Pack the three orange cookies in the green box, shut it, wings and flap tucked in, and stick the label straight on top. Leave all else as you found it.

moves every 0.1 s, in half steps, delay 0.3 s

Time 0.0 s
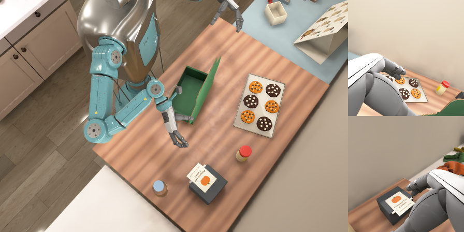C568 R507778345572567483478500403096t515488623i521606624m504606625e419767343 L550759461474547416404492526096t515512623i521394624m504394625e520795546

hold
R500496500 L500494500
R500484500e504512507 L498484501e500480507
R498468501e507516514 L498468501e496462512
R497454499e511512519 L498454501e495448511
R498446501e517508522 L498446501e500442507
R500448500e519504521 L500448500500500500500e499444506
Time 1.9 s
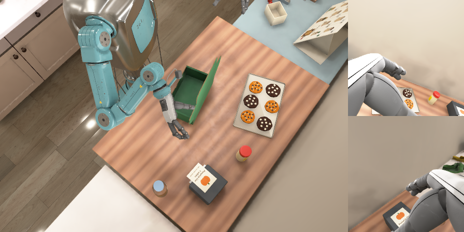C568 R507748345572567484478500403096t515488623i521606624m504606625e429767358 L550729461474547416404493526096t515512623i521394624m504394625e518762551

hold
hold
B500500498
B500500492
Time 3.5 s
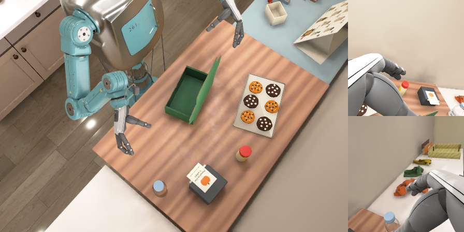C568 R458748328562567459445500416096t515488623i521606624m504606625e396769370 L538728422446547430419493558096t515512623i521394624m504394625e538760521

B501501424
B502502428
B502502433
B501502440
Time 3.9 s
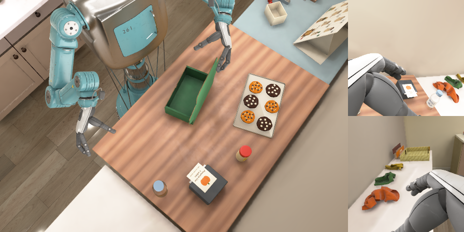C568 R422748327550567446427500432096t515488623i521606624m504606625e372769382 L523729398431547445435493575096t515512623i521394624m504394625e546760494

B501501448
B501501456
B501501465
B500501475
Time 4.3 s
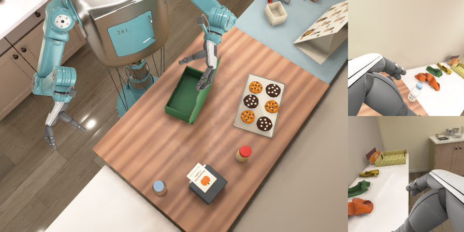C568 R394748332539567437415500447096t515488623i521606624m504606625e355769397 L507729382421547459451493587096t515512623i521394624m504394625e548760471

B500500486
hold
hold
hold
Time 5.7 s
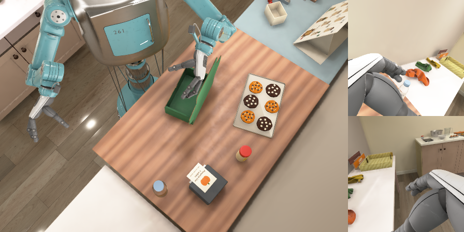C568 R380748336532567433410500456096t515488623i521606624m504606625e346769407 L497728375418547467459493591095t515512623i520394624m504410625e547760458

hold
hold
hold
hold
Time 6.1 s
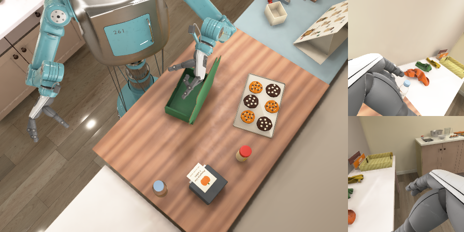C568 R380748336532567433410500456096t515488623i521606624m504606625e346769407 L497728375418547467459493591072t515512623i515395624m506456576e547760458

hold
Ri499500500m500490500
Ri497500500m500466493
Ri495500500m501445471
Ri495500500m502450457
Rm502472461
hold
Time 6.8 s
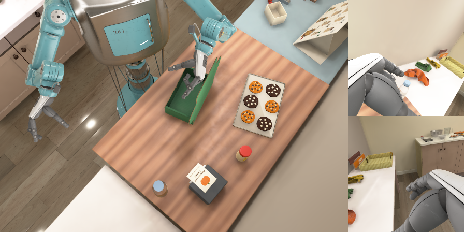C568 R380748336532567433410500456091t515488623i519606624m504583622e346769407 L497728375418547467459493591072t515512623i515395624m506457575e547760458

Rm500498492
Rm500499494
Rm500500496
hold
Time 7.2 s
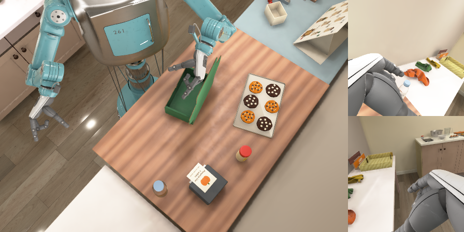C568 R380748336532567433410500456072t515488623i515605624m506544580e346769407 L497728375418547467459493591072t515512623i515395624m506457575e547760458

hold
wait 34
L516508502501506494500t500496501i500509502
L533516502503512486500t500491502i500510502
L557526503501518480500t500492501i500509501
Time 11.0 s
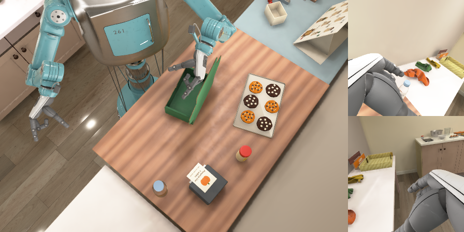C568 R380748336532567433410500456072t515488623i515605624m506544575e346769407 L497728375418547467459493591072t515512623i515395624m506457575e547760458

L574534503499524477500t500494500i500505500
L585544501496528476500t500496500
L587552500492530477500t499500500
L585562498487528477500t500495501i500505501m500500499
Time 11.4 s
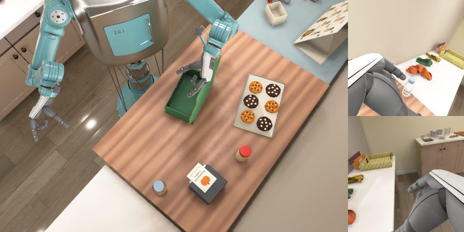C568 R380748336532567433410500456072t515488623i515605624m506544575e346769407 L506733376421556476468496595058t515504625i515405626m506457575e550758460

L583570498483526478500t500498500i499500500
L575580498482524476500t500497500i500503500
L568586498479522473500t500495500i500505500m500500498
L560590501480518470500t500490501i501510501m500500497
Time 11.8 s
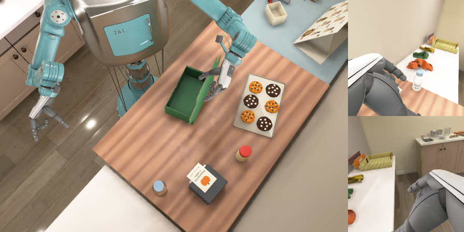C568 R380748336532567433410500456072t515488623i515605624m506544575e346769407 L524745377427567487488506599053t515501625i515409626m506457574e554756466

L555592504483516468500t500501500i500496500m500500501
L552586509487514466500
L545580511490514463500
L542574513493512464500
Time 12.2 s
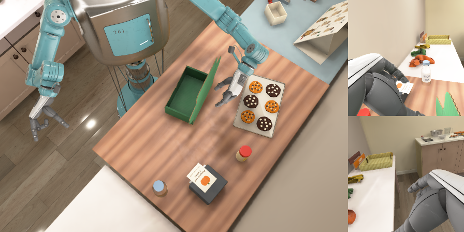C568 R380748336532567433410500456072t515488623i515605624m506544575e346769407 L538764376439578487505520598043t515494625i515415626m506456572e553759469

L541568514494512463500
L541562514494512463500
L539558515494512463500
L539554515494512463500
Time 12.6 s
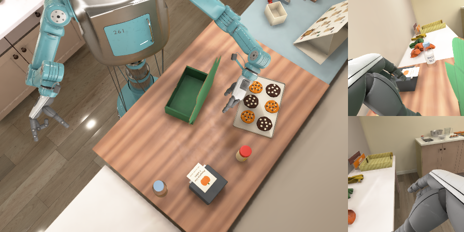C568 R380748336532567433410500456072t515488623i515605624m506544575e346769407 L548779378456589486519524595052t515499625i515407626m506457574e553761472

L538550513494514463500
L539548512494514463500
L538548511494514463500
L539550508493514464500
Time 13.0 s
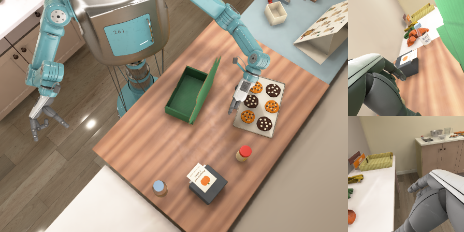C568 R380748336532567433410500456072t515488623i515605624m506544575e346769407 L557792381480597485533521592053t515499625i515407626m506457574e554762475

L539550508491516465500
L540552507491516465500
L540556507489516466500
L539560505488514467500
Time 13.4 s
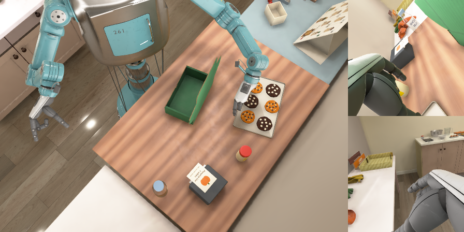C568 R380748336532567433410500456072t515488623i515605624m506544575e346769407 L566802383504598482548514587053t515499625i515407626m506457574e554763478

L539560505489514469500
L533552507491510472500
L526540507493508478500
L514524503
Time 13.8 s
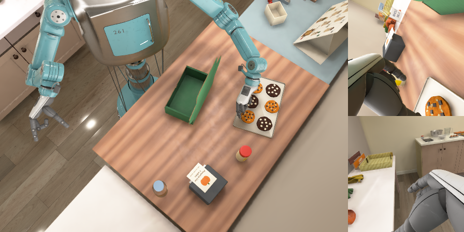C568 R380748336532567433410500456072t515488623i515605624m506544575e346769407 L577815385527592471561507579053t515499625i515407626m506457574e552765480

hold
L500500500
hold
hold
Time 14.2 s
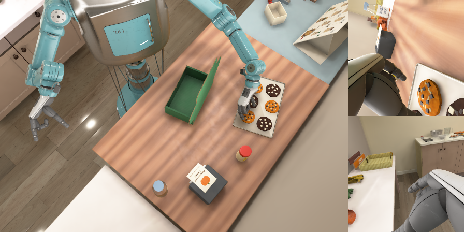C568 R380748336532567433410500456072t515488623i515605624m506544575e346769407 L582822385537587466565502576053t515499625i515407626m506457574e550768480

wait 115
L504512495500508500500
L508526487500516500500
L509538484499518498500
L507544488500516500500t500499500i500501500
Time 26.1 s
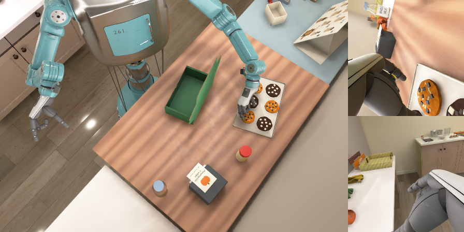C568 R380748336532567433410500456072t515488623i515605624m506544575e346769407 L581822385537587466565502576053t515499625i515407626m506457574e550768480

L504542495t500497500i500503500
L501532497
L500520500t500497500i500503500
Lt501497500i500503500
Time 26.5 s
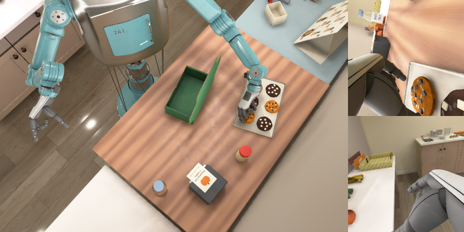C568 R380748336532567433410500456072t515488623i515605624m506544575e346769407 L583829383532587462573502568052t515499625i515407626m506457574e548767470

Li500503500
Lt502496500i500503500
Li500504500
Lt502496500
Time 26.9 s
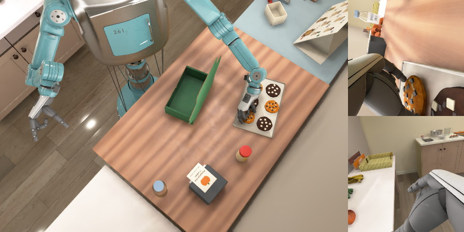C568 R380748336532567433410500456072t515488623i515605624m506544575e346769407 L583833382533587462574502567049t513497624i515411626m506457574e546767467

L498502501t503495500i501504500
L498496501t503495500i501504500
L499484503t503499500i501500500
L501470502t502496501i500503500m500500499
L500456500t499492501i500508500m500500497
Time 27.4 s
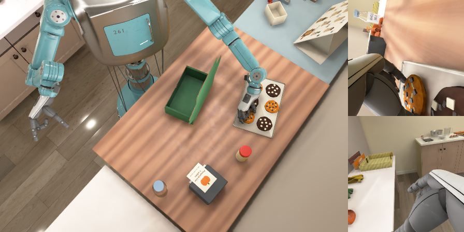C568 R380748336532567433410500456072t515488623i515605624m506544575e346769407 L583833382533587462574502567046t512496624i515414626m506457574e546767467

L500452500t499489500i500511500
L500466500m500500497
Lm500500497
Lm500500497
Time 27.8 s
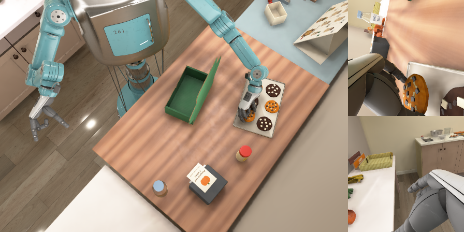C568 R380748336532567433410500456072t515488623i515605624m506544575e346769407 L583829382532587462574502567044t515495624i515414625m506456574e548767470

Lt500490500m500500497
Lm500500497
hold
Lm500500497
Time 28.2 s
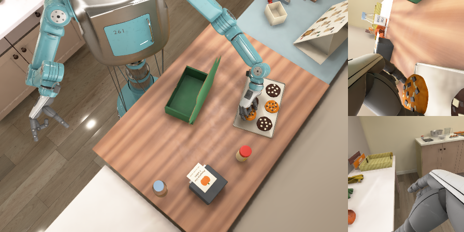C568 R380748336532567433410500456072t515488623i515605624m506544575e346769407 L583823383532587462574502567043t514494624i515415626m506456569e550766472

hold
Lt500490500i501511500m500500497
hold
hold
Lm500499499
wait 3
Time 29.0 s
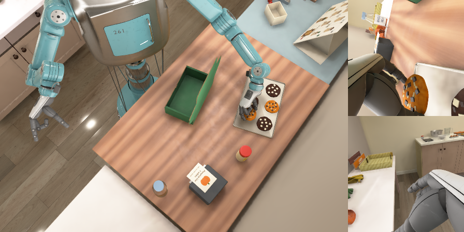C568 R380748336532567433410500456072t515488623i515605624m506544575e346769407 L583823382532587462574502567043t514494624i515415626m506455563e550766472

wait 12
Lt499490500
hold
hold
hold
hold
hold
hold
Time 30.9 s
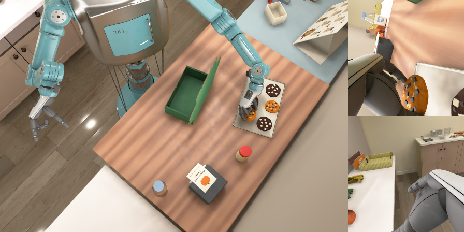C568 R380748336532567433410500456072t515488623i515605624m506544575e346769407 L583823382532587462574502567044t512494624i515415626m506455563e550766472

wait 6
L498488511
L496476527
L494470557501502502500
L491472580501502504500
L486478598501500504500
L482484606501500504500t502490500i501510499
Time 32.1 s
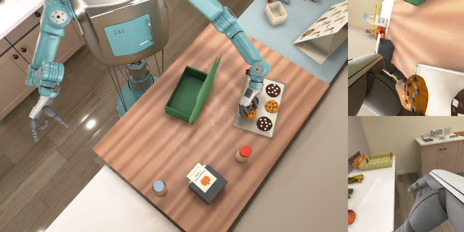C568 R380748336532567433410500456072t515488623i515605624m506544575e346769407 L583821385532587462574502567044t512494624i515415626m506455563e551766476

L481488609501500504500
L480488607502500506500e503462609
L475490606502500506500
L472490605
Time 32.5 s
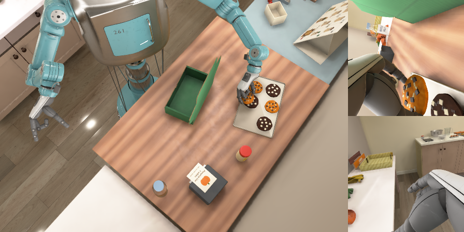C568 R380748336532567433410500456072t515488623i515605624m506544575e346769407 L580816404530588462574503567044t512494624i515415626m506455563e554764499

L467490606502498503500
L465488605503498505500
L458488603
L452486597502498503500
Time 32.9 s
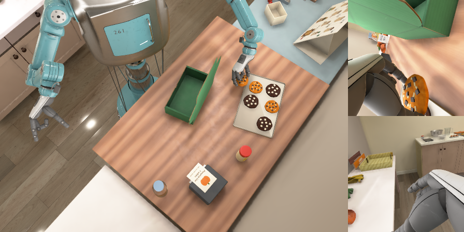C568 R380748336532567433410500456072t515488623i515605624m506544575e346769407 L575814426527589463574505567044t514494624i516416625m506455563e552756521

L436486588503498505500e420500575
L423486573503498505500e403522560
L410488538503498505500e408532539
L401490503502496506500e423536518
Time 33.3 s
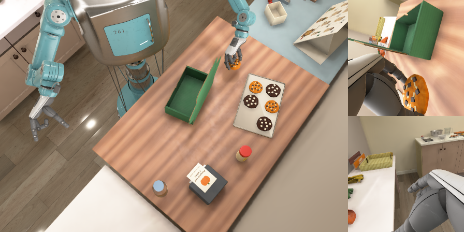C568 R380748336532567433410500456072t515488623i515605624m506544575e346769407 L566810447526590464573507568044t514494624i516416625m506455563e541753540

L400492468e446540498
L406496445499496506500e472542483
L415498430499494506500e491546468
L420500424499492506500e499550455
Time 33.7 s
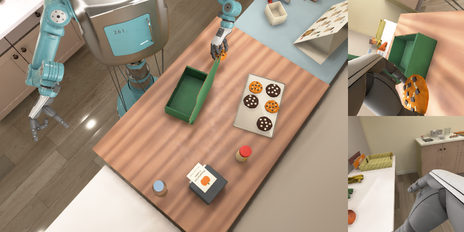C568 R380748336532567433410500456072t515488623i515605624m506544575e346769407 L547807457523591466571508570044t514494624i516416625m506455563e523758549

L424502419499488503500e497556445
L430504417498484501500e479568432
L440502417497478499500e451576422
L448504422499472498500e425574420
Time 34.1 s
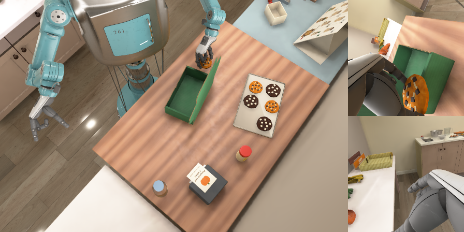C568 R380748336532567433410500456072t515488623i515605624m506544575e346769407 L531807445522592467569510572044t514494624i516416625m506455563e519768543

L462504436499466496500e416558428
L478506452499464496500e426538446
L492508467500464493500e443522461
L502508477502462492500e455514472
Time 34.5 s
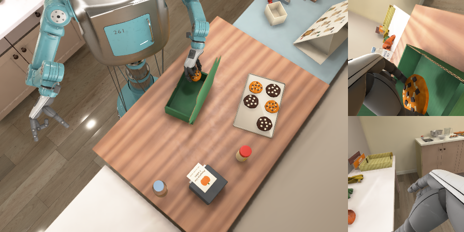C568 R380748336532567433410500456072t515488623i515605624m506544575e346769407 L516808426527591470556511582044t514494624i516416625m506455563e509783527

L507512486503462493500e461510478
L512514492503462493500e465508480
L515518497503462493500e472506483
L517524501503464493500e477504484
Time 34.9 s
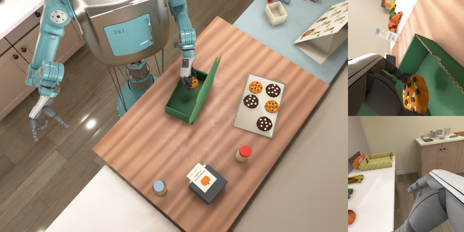C568 R380748336532567433410500456072t515488623i515605624m506544575e346769407 L514809418538590479532508594044t514494624i516416625m506455563e496789518

L520534501506464494500e480504484
L522546504506464494500e488502486
L521562506504468495500e506502494
L518572505504476495500e522502497
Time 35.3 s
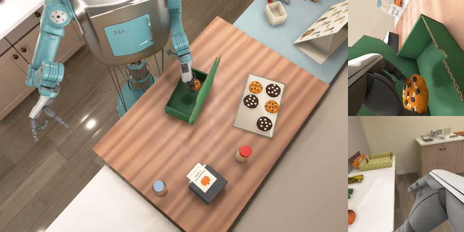C568 R380748336532567433410500456072t515488623i515605624m506544575e346769407 L517813418546589493506505600044t514494624i516416625m506455563e490790514

L512564504502484496500e531502499
L507548503502492499500t499492500i500507500e534500501
L502530503t500497500i500502500e530500502
L501516502t500501500i500499500e523500502
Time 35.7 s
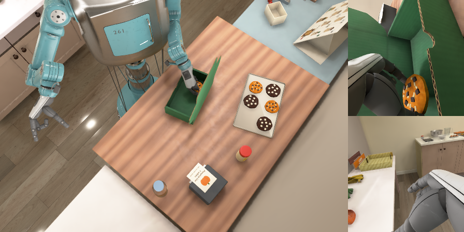C568 R380748336532567433410500456072t515488623i515605624m506544575e346769407 L521826419549587507483502599044t514494624i516416625m506455563e491791512

Lt500502500i500499500e513500501
L500502500t500502500i500498500
Lt500503500i500498500
Lt501506500i500493500m500500502
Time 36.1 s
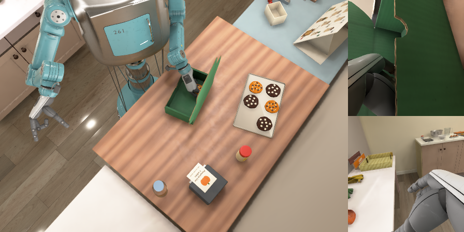C568 R380748336532567433410500456072t515488623i515605624m506544575e346769407 L522833420550586509480502598045t513495624i516414625m506455563e497791512

Lt502507500i500492500m500501506
Li500492500
Lt503504500i500497500m500500506
Li500501500m500500506
Lt503502500m500500505
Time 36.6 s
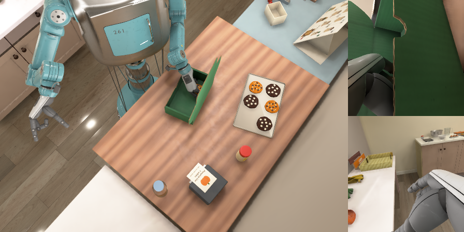C568 R380748336532567433410500456072t515488623i515605624m506544575e346769407 L522833420549587509480502598054t513501624i515408625m506456565e497791512

Lt503501500
Lt503500500
Lt502496500m500500501
Lt501496501i500504501
